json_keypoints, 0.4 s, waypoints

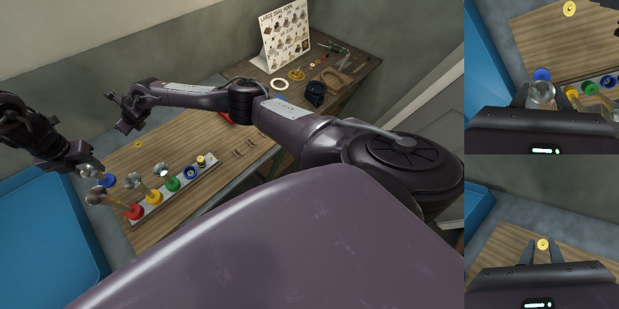R 709 66 158, 54 35 -77, 55 -83 0, 27. L 546 207 209, 0 0 -100, -25 -97 0, 51. Camera 114 -35 709, 41 -28 -87, -55 -83 0
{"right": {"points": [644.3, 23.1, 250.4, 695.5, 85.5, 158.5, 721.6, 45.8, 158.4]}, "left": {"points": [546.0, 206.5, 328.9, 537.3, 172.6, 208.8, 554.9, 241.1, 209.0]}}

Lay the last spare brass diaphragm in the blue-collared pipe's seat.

{"right": {"points": [649.9, 27.4, 167.7, 701.0, 89.9, 75.8, 727.2, 50.3, 75.7]}, "left": {"points": [546.4, 206.1, 328.8, 538.7, 176.9, 208.8, 553.9, 235.9, 208.9]}}
